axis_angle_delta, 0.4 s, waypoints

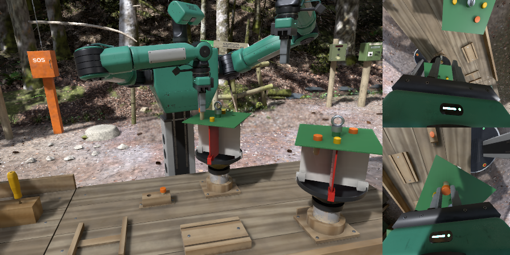R 431 -33 1144, 0 0 -100, -99 14 0, 22. L 619 189 1317, 0 0 -100, 67 -74 0, 30. Base. Camera 1353 -361 1368, -91 28 -29, 30 95 -4

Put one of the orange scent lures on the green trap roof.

right position: 0.0 -0.1 -3.0; rotation: 0.41 -0.90 -0.17 0.1; gripper: 0.1
left position: 0.0 0.0 0.0
